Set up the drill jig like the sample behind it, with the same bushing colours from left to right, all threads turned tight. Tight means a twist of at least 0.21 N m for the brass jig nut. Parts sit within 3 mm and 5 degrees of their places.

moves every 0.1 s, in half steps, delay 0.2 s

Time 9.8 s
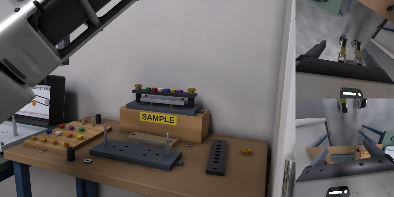C512 R449510376500600500403500524110e505469333 L374528411500600500597500476110e305485395

hold
B504500497
B516500490
B531499481
B544499473
B554499467
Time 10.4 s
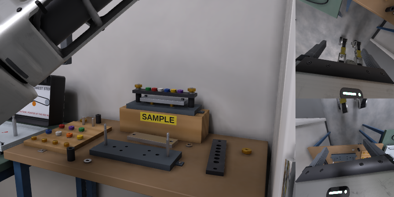C512 R451509378500600500403500526110e505469334 L377527414500600501597500474110e307485398

L502500501 B559498464
B558498464
B552498467
B543499472
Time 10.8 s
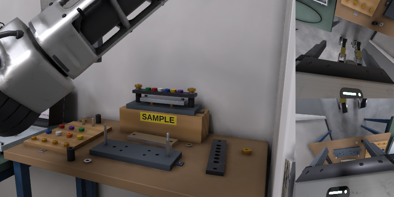C512 R462510393500600500406500534110e513469344 L391528435500600500594500466110e321485427

B530499480
B515500490
B504500502
L496498495 B500500516
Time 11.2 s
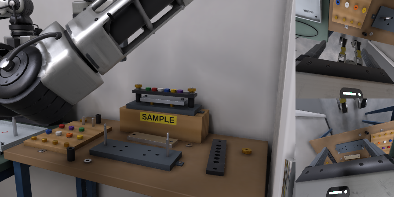C512 R474510406499600500409500542110e521469352 L408528453500600500591500459110e336485451

B501500530
B504500542
B507500553
R499500502 L497500501 B508500562
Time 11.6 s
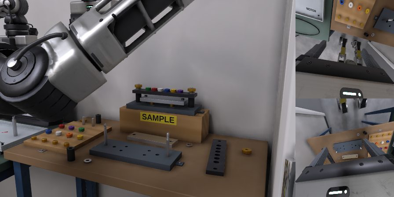C512 R471510410500600500407500537110e521469358 L402528454500600500593500464110e333485449

B509501570
R497500501 B509501574
B509501576
B509500576
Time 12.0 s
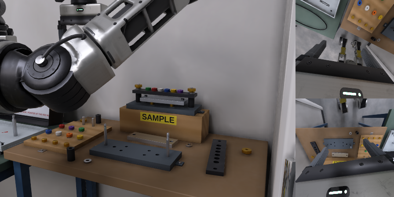C512 R460510425500600500402500518110e519469381 L384528455500600500598500482110e318485437

B508500573
B507500567
B507501559
B506501549
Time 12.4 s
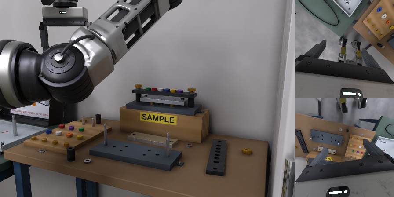C512 R446510437500600500400500499110e511469409 L366528451500600500600500501110e303485418

B504500538
B502500525
R504500497 L503500499
R503500499 L503500502
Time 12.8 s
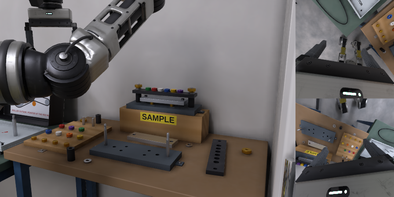C512 R433510444500600500402500483110e502469426 L351528446500600500598500518110e295485404

hold
hold
L498500499
hold
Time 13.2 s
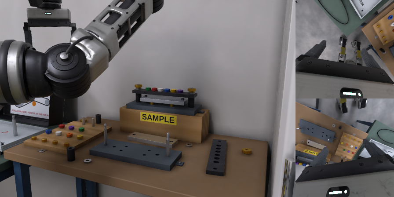C512 R433510444500600500402500482110e502469428 L351528445500600500598500518110e294485403

hold
hold
R485508515500500500460
R467520530500506500460
R458532538501540498460
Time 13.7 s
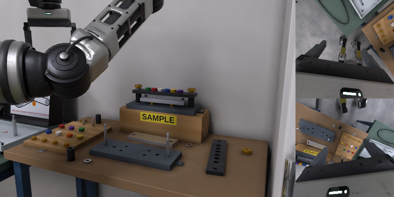C512 R432510445500600500402500482109e502469428 L351528445500600500598500518110e294485402

R458538538501578498464e456480512
R458542538500600500500e455476507
R458542538502606501500e452478508
R458542538502606501500e449482509
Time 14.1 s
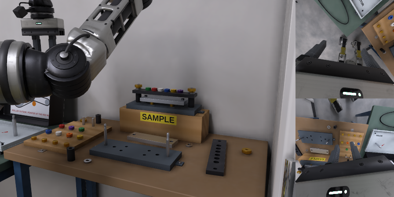C512 R425516451501600500401501510034e494466432 L351528445500600500598500518110e294485402

R458542538502608501500e448482508
R459542537502608501500e443484507
R459540537502608501500e441486508
R459542537502608501500e437490506
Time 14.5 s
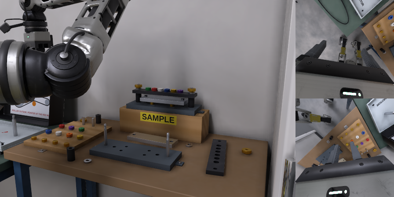C512 R415526461501600500445501584034e482462434 L351528445500600500598500518110e294485402

R460542539502604501500e444506519
R457544540502588501500e446520527
R457546540500568500500e450528532
R465544531500538500500e464534532
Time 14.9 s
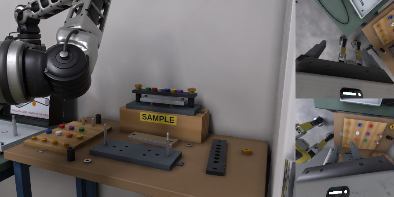C512 R406535469501600500518500598034e469461437 L351528445500600500598500518110e294485402

R475538520502514501500
R487522511
hold
hold
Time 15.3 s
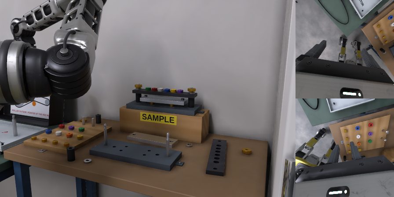C512 R399544475501600500542500591034e461467443 L351528445500600500598500518110e294485402

hold
R500500500
hold
Re515520515
Re526540528
Re526548531
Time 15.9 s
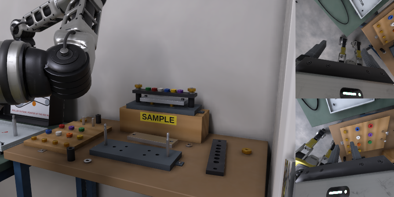C512 R399544475500600500541500591034e460468443 L351528445500600500598500518110e294485402

Re522550530
Re518552529
Re515554527
Re511558525
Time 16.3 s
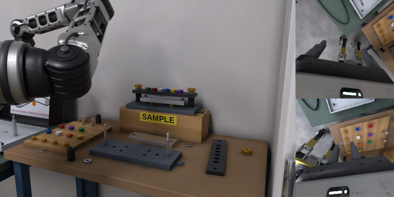C512 R399544475500600500541500591034e465477449 L351528445500600500598500518110e294485402

Re509556521
hold
Re502516505
hold
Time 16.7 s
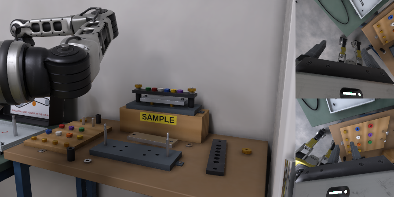C512 R399544475500600500541500591034e468489455 L351528445500600500598500518110e294486402

hold
hold
R496512503499500502500
R495528504
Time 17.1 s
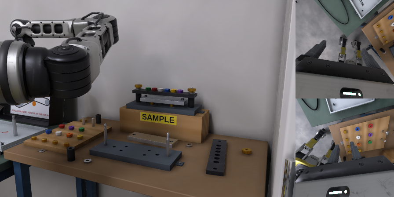C512 R399544475500600500541500591034e468491455 L351528445500600500598500518110e294485402

R495556504
R496578503
R499590502
R500592500
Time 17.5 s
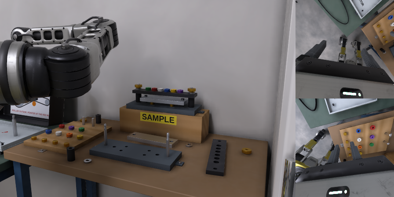C512 R399552476500600500542500591034e468494456 L351528445500600500598500518110e294485402

R500588500
R500580500
R500562500
R500542500
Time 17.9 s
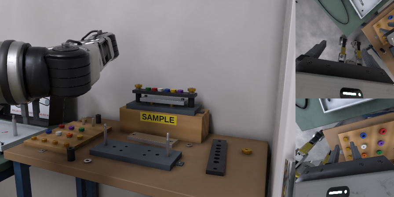C512 R398571476500600500541500591034e467503458 L351528445500600500598500518110e294485402

R500520500
R500508500
hold
hold
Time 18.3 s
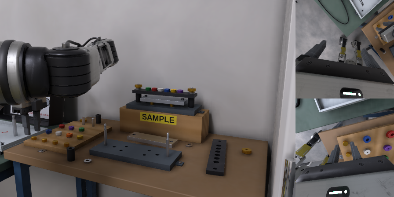C512 R398579476500600500541500591034e467508459 L351528445500600500598500518110e294485402

R503510499
R505522498
R504526500
R502522501
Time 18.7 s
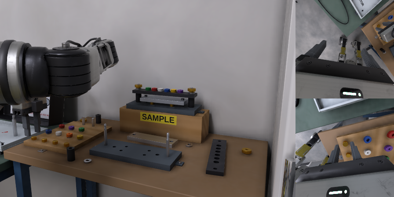C512 R398580476500600500541500591034e467509459 L351528445500600500598500518110e294485402

R500516500
hold
R500502500
R500500500500500500466
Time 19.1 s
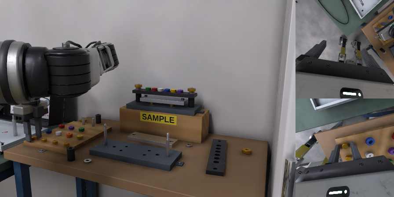C512 R399585476500600500541500591034e467511459 L351528445500600500598500518110e294485402

hold
hold
hold
hold
